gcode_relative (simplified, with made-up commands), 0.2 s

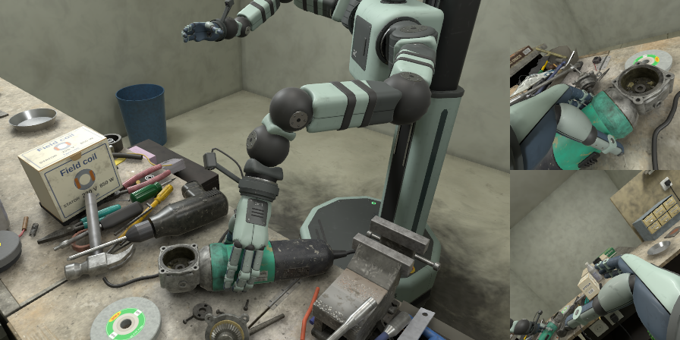R 577 -38 251, -16 99 6, 99 15 7, 81, tips 13 -10 103, 18 89 104, 3 90 105, -11 90 102. L 513 660 41, 37 2 -93, 6 -100 0, 79, tips 13 7 104, 17 -84 106, 3 -84 106, -10 -84 102. Camera 492 1119 505, -4 -85 -53, -100 6 -1

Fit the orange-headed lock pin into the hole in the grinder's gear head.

T2 G91 G1 X0.0 Y0.0 Z0.0 A0.0 B0.0 C0.0 S76.6
T2 M100 (thumb) -0.1 -1.2 0.0
